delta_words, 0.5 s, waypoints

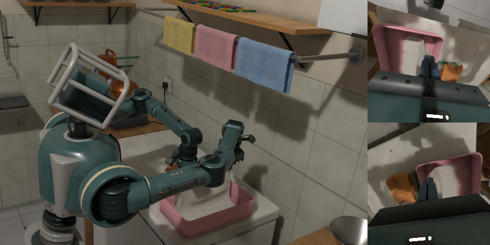R 243 758 1368, 5 95 30, 53 23 -82, 2. L 41 761 1240, -14 97 20, -50 -24 83, 2. Base. Camera 927, 3 39 92, 100 -8 0

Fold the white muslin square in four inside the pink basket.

R left 17 down 32 away 26 tipright 1 open 1 L left 16 down 32 away 27 tipaway 0 close 1 B500500500
